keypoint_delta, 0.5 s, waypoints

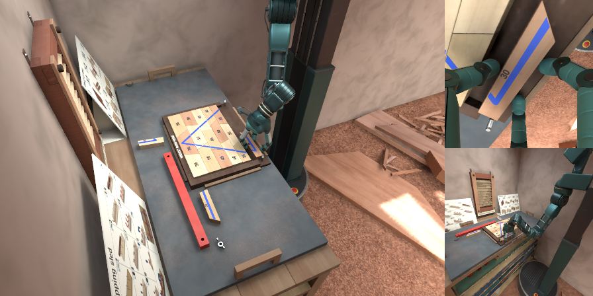R 129 816 807, -9 100 -1, 92 9 39, 53, tips 0 -34 153, 31 18 153, -30 18 153. Base. Camera 872, 0 72 69, 100 -1 0

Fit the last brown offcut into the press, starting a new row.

R524500512459473479445503473t500501500i500499500m500499500 B500500500
